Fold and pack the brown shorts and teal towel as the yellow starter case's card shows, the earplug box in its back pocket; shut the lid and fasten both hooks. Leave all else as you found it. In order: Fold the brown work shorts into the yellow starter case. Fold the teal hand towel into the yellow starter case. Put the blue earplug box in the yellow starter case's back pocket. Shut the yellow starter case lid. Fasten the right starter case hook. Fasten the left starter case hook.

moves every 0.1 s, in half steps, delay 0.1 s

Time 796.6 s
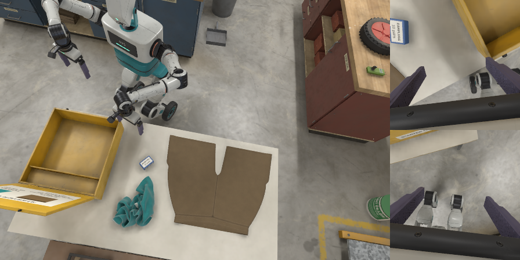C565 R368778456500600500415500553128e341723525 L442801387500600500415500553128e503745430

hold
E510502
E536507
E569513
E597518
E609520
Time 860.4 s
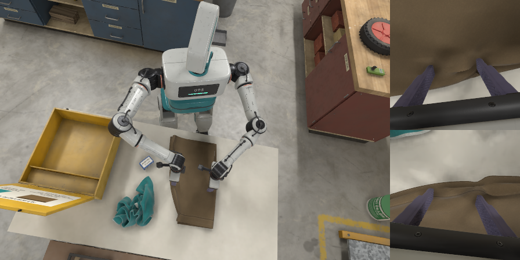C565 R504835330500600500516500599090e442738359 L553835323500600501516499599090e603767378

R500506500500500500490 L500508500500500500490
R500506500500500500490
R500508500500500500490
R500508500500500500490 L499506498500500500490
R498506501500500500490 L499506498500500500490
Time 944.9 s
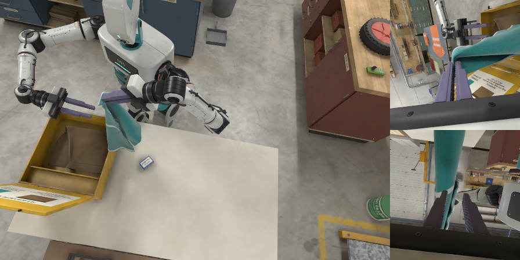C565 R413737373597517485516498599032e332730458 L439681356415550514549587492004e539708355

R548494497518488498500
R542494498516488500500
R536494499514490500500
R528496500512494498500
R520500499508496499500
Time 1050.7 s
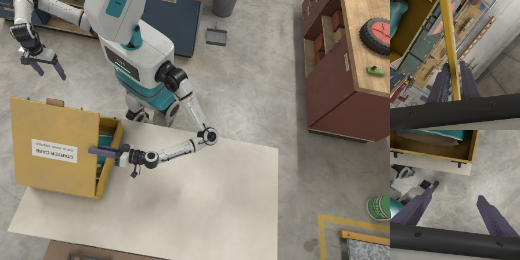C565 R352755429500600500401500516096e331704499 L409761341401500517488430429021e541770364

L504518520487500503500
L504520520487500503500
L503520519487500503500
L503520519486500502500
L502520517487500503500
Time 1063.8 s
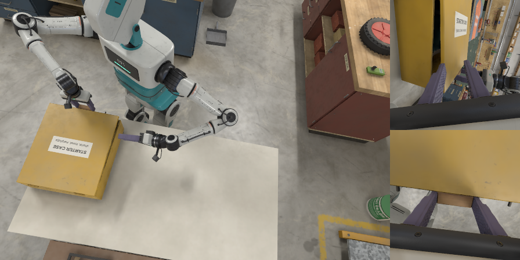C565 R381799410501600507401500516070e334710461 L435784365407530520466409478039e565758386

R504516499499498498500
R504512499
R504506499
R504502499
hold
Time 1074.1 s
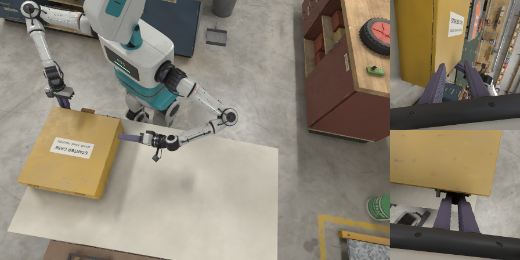C565 R347820417496597476401500516013e326725498 L435784365407530520466409478039e564758386

R499480493496500498507
R501478492
R500500500500500500500
R500504500
hold
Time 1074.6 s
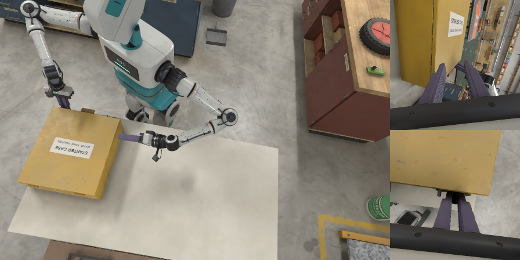C565 R347819417496597476401500516013e326725498 L435784365407530520466409478039e564758386

hold
hold
hold
R502500499
R500498497498500501500
R502494496
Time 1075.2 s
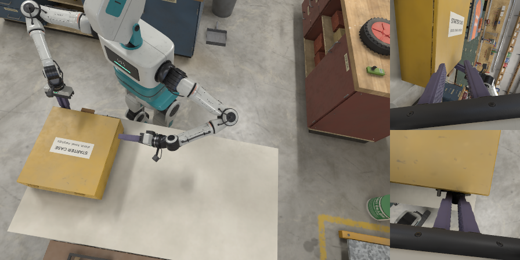C565 R347819417496597476401500516013e326725498 L435784365407530520466409478039e564758386

R502490496497500500500
R503488495
R503486495
R505484493
R506482492494500500500
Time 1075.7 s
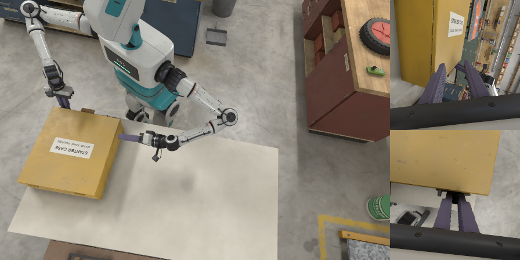C565 R347818417495597477401499516013e326725498 L435784365407530520466409478039e564758386

R506480492
R509480492
R511480491
R511480491
R511478488
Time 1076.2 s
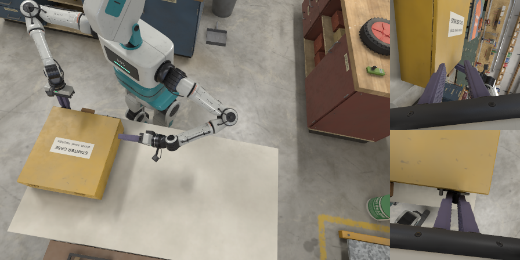C565 R348817417495597477401499517012e326724498 L435784365407530520466409478039e564758386

R511478488
R512480487
R514480485
R514480485
R500500500500500500500
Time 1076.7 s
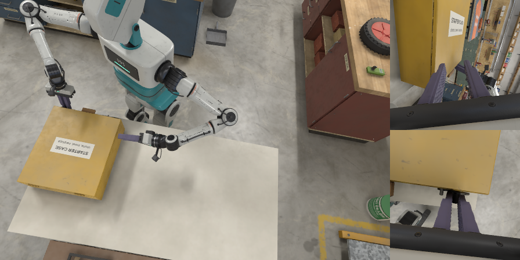C565 R349816417494597477402498517012e326724497 L435784365407530520466409478039e564758386

hold
hold
hold
hold
hold
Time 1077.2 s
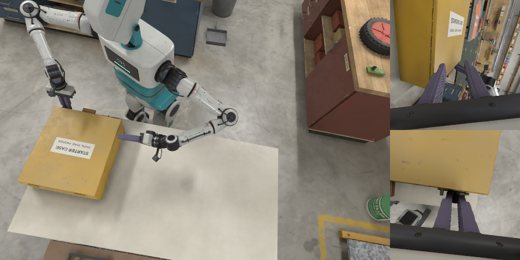C565 R349817418494597478402498517012e326724497 L435784365407530520466409478039e565758386

hold
R500500500500500500500
hold
hold
hold
R500500500500500500510
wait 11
R499498498499500498500
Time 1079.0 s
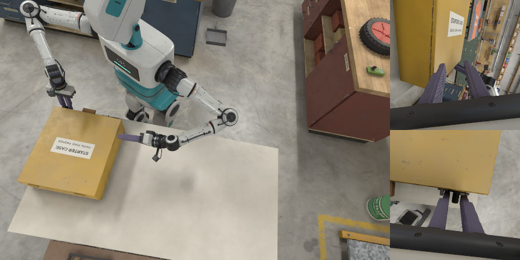C565 R349817418494597478402498517022e326724497 L435784365407530520466409478039e564758386

R499496498496500495500
R500498497496500493500
R500502497497500490500
R500504497497500487500
R502502496495500485500
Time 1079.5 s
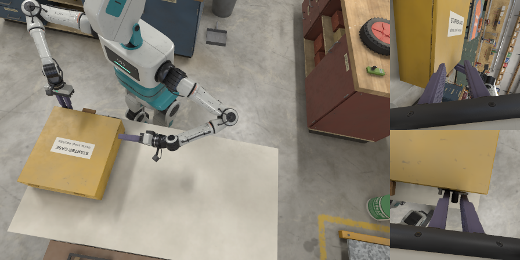C565 R349817418501597476402505517022e326725500 L435784365407530520466409478039e564758386

R502502496495500485500
R502502496495500485500
R503502495495500485500
R502502493495500485500
R500502494495500485500
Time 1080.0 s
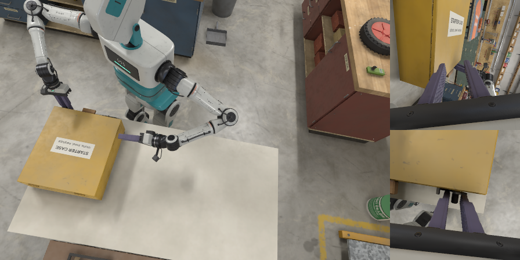C565 R350818417515595473403520517022e327727504 L435784365407530520466409478039e564758386

R500502494493500485500
R502502493494500487500
R499500493495502488500
R499498493496502493500
R498498491496500495500
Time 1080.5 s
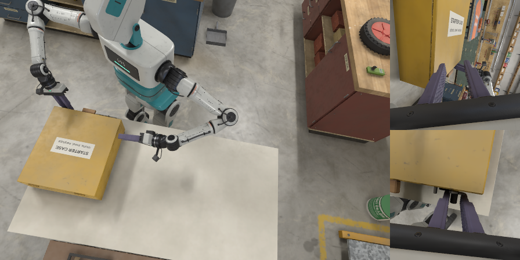C565 R351818417527592470407532516022e327729507 L435784365407530520466409478039e564758386

hold
R498498491497502500500
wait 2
R498498491
R501498489
R502498487496502501500
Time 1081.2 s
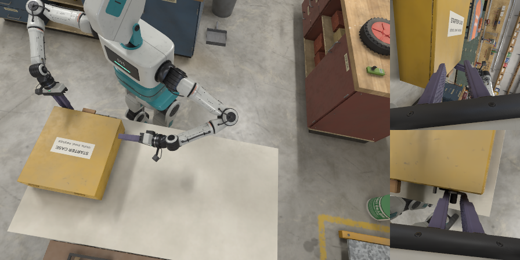C565 R351818417528591470407534515022e327729507 L435784365407530520466409478039e564758386

R502498487
R501496486
R501494486
R500490487
R500488487
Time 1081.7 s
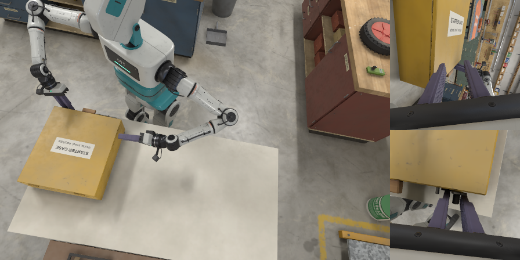C565 R352818417528591470407534515022e327729507 L435784365407530520466409478039e564758386

R500488487
R498490489
R498490489
R499490490
R501490489
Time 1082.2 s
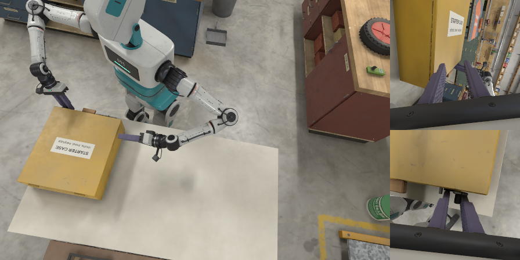C565 R353816417528591470407534515023e327729507 L435784365407530520466409478039e564758386

R501490489
R501490489
R501490489
R502490490
R501490492
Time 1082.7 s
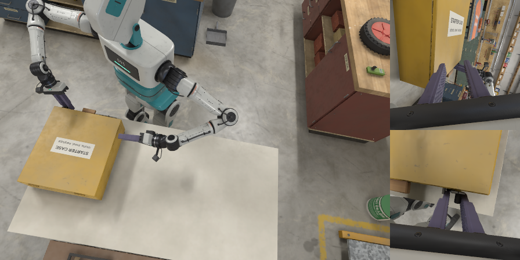C565 R353815417528591469407534515023e327728508 L435784365407530520466409478039e564758386

R501492492
R501492492
R502492490
R503490492
R506492498
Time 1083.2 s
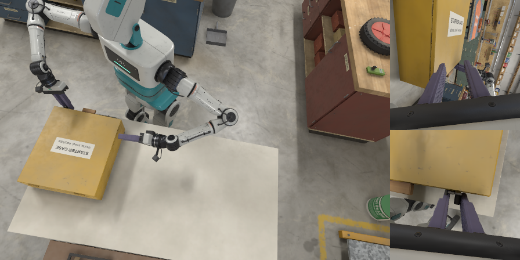C565 R354813416528591468407534515022e327728508 L435784365407530520466409478039e564758386

R507490496
hold
hold
hold
Le498510504
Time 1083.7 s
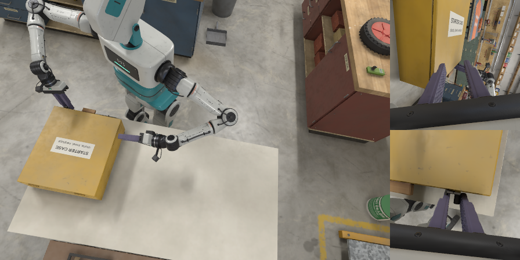C565 R354813416527591468407533516022e327728508 L435784365407530520466409478039e564758386

Re500494500 Le495530515
Le488544523
Le485548526
L502500499500500500461e484544522
L498502501497500497500e485528507
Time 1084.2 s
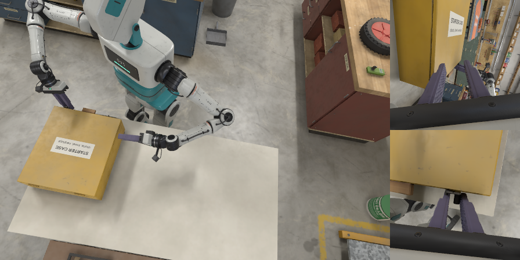C565 R354813416527591468407533516022e327727508 L435784365407530520466409478039e562766390

L493502504493502492500e491506489
L485504507491504489500
L481506509488504486500
L475508511486504483500
L471510512485504479500
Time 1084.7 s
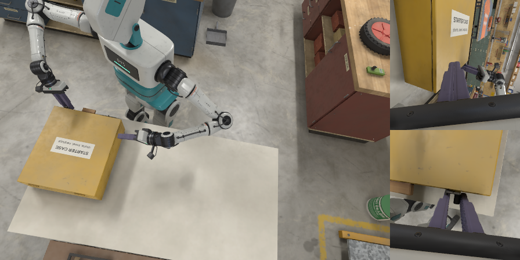C565 R354813416527591468407533516022e327727508 L431785367411541519456411486000e560766385

L472512511485506479500
L474514509483506480500e459494443
L474514509483504480500e443536459
L471512509483504480500e433550462
L471514509482506479500
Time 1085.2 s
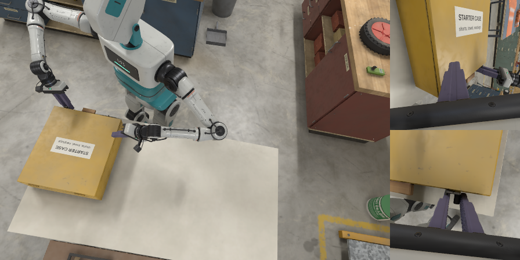C565 R354812416527591468407533516022e327727508 L422789370422561516439421502000e551761367

L469516510485504479500
L468516512490502488500
L466518513
L466522513
L464526513
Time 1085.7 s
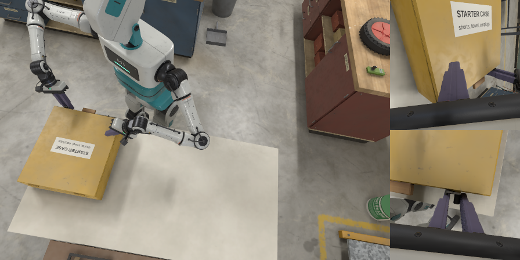C565 R354812416527591468407533516022e327727508 L413794373430571511430430512000e531773360

L467526510
L472524511
L481520509
L487514506
L494508502
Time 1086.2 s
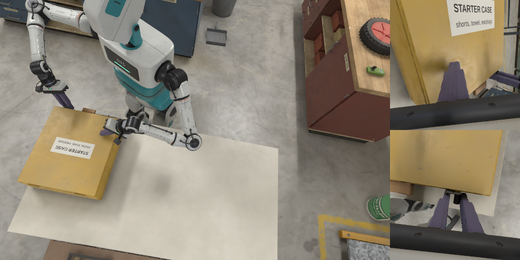C565 R354812416527591468407533516022e327727508 L405800376430571511430429512000e522780361

hold
hold
hold
L500502500
L500508500
L500512500
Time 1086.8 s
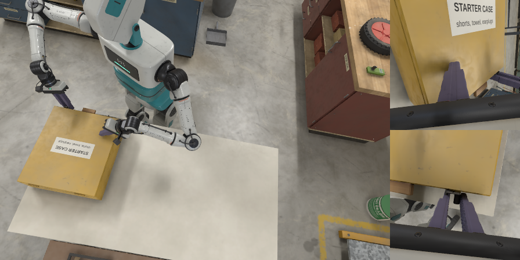C565 R354812416527591468407533516022e327727508 L404801376430571511430429512000e522781362

L500516500
L502516499
L502516499
L500518500
L500520500
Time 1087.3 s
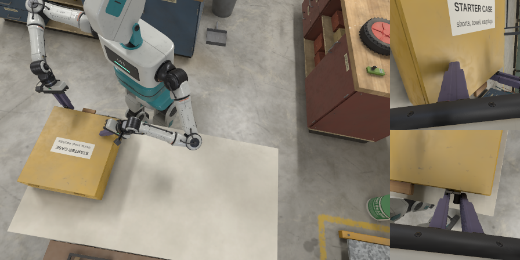C565 R354813416527591468407533516021e327727508 L404802376429570511431428512000e523781363

hold
L500520500502500496500
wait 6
R509492495
R510490497
R512488495
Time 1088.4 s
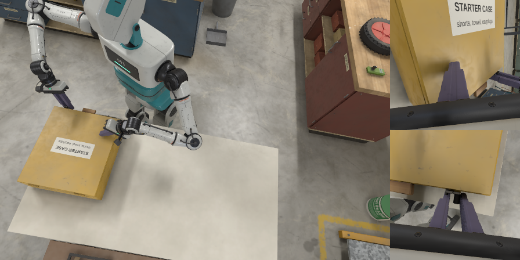C565 R354813416527591468407533516021e327727508 L404802376429570511431428512000e523781363

R515488495
R516488494497498497500
R518488493 L500520500
R520488493
R522486492
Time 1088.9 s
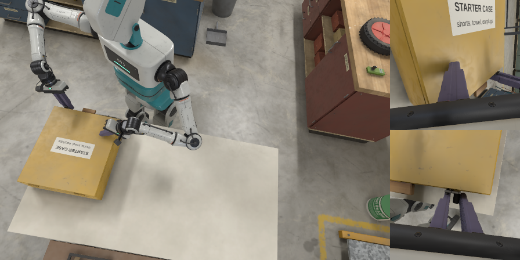C565 R354812416526591468407533517020e327727508 L404802376429570511431428512000e523781363

R502500499500500500500
hold
hold
hold
hold
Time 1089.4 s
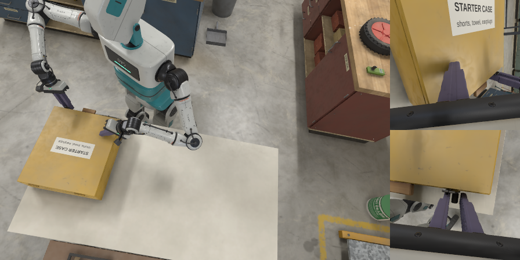C565 R354812416525591468407532518021e328727508 L404802376429569511432428512000e523781363

hold
R504498499500500500509
R505494512
R507490523
R505488525501498502500
R509488519502498506500
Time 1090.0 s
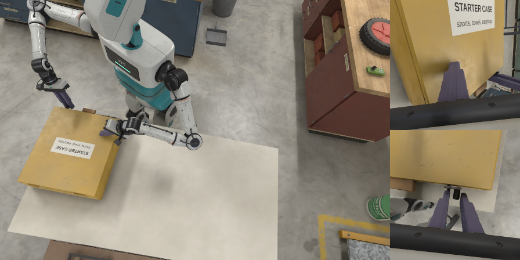C565 R354811419525591468407532517029e328727511 L404802376429569511432428512000e523781363

R526488509506500510500
R547488502507500515500
R566488494509498516500
R579490490509498516500
R586492489507500515500e489468396
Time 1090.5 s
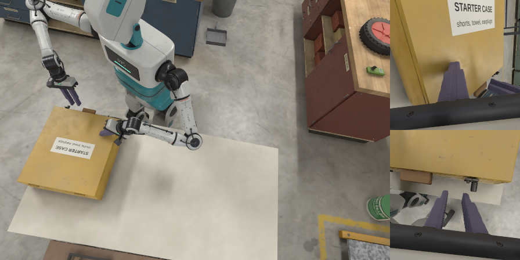C565 R365807421515595473404520518030e327725507 L404802376429569511432428512000e523781363

R587494488507500515500e496464376
R582498488507500515500e507472367
R575502486506500513500e521478365
R569504485508498512500
R566506485508498512500
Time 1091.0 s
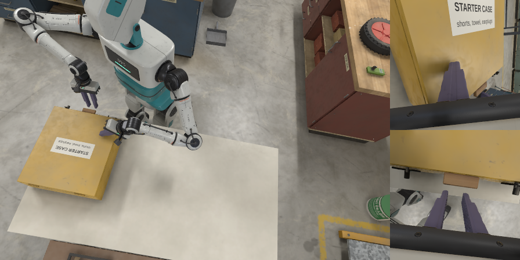C565 R388806418500598479402504518030e329717472 L404802376429569511432428512000e523781363

R567510482506500513500
R564512479506500513500
R563516478506498513500
R563518478506498513500
R558518479506500510500
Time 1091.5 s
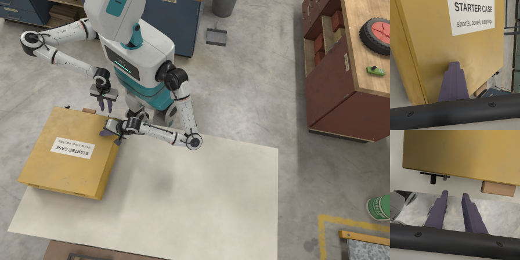C565 R406809413487598486402489517030e346716439 L404802376429569511432428512000e523781363

R548518479505500509500
R535516483504498507500
R524510488501498504500
R512506495
hold
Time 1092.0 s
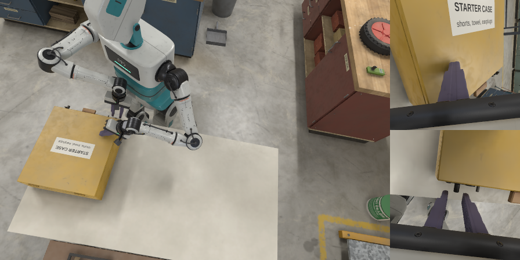C565 R419813409478597490403479516030e364720424 L404802376429569511432428512000e523781363

hold
hold
hold
hold
R497500497
hold
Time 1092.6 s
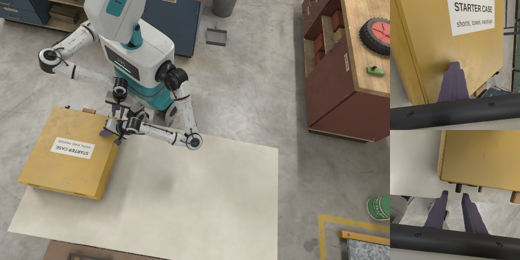C565 R419813409478597489403480516030e364720423 L404802376429569511432428512000e523781363

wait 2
R497502497
R497504497
R497508497
R495510497
R495510497
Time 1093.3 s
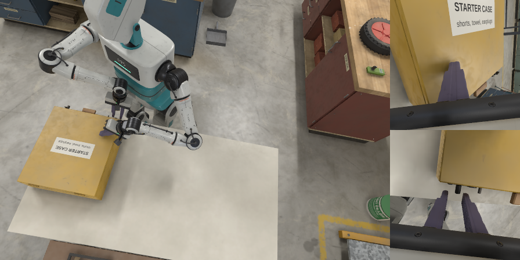C565 R419814408478597489403480516030e364720423 L404802376429569511432428512000e523781363

R495512497
R495512497
R496510495
R497510497
R496512498
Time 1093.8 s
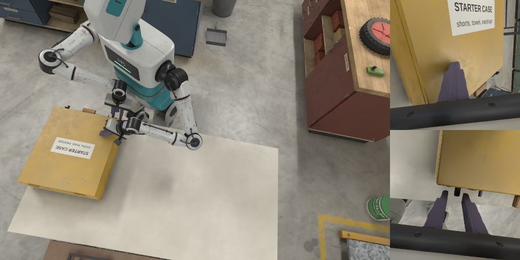C565 R417817408478597489403480516030e364722423 L404802376429569511432428512000e523781363

R495512497
R495510497
R495510497
R495510497501500502500
R496512495
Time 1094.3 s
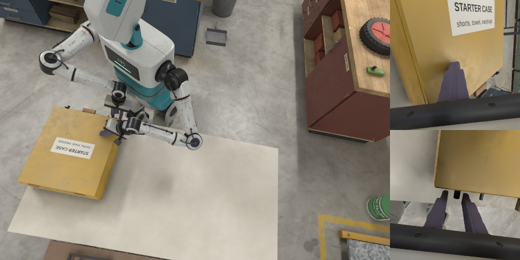C565 R417819407478597490403480516030e363724424 L404802376429569511432428512000e523781363

R496512495
R495510497
R496510498
R496512498
R496512495
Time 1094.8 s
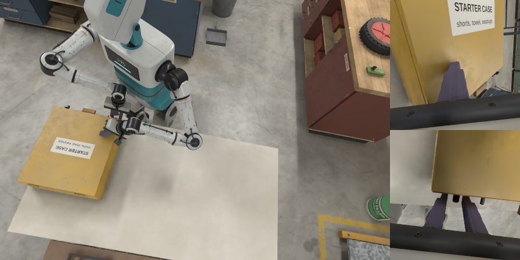C565 R416822406477597490404479516030e364725423 L404802376429569511432428512000e523781363

R496510495
R496508498
R496508498
hold
hold
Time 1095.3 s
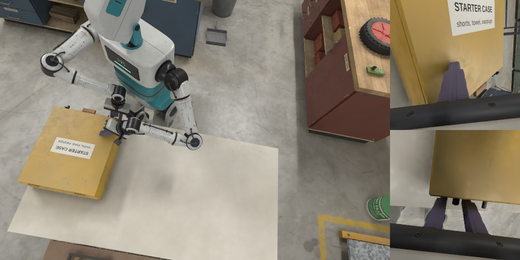C565 R415825406477597490403479515030e363727423 L404802376429569511432428512000e523781363

hold
R499500498500502500480
hold
hold
hold
hold
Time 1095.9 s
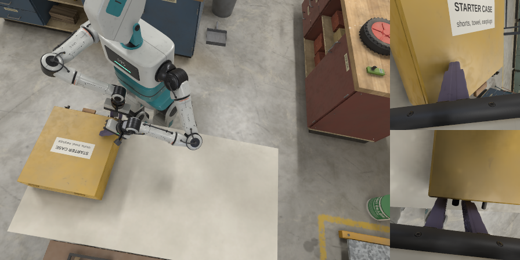C565 R415825406477597490404479516018e363727423 L404802376429569511432428512000e523781363

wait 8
R502500499
R503498500500498497500
R504494499
R504492499500498500500
R504490499
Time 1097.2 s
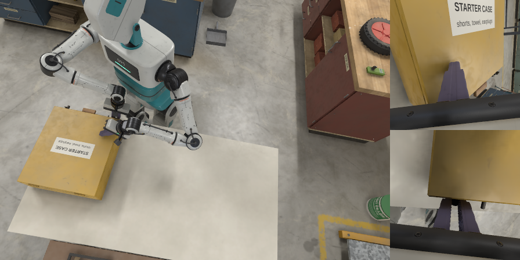C565 R415824406478597490403480516013e363726424 L404802376429569511432428512000e523781363

R504490499
R503490500
R503488500
R503488500
R503490500
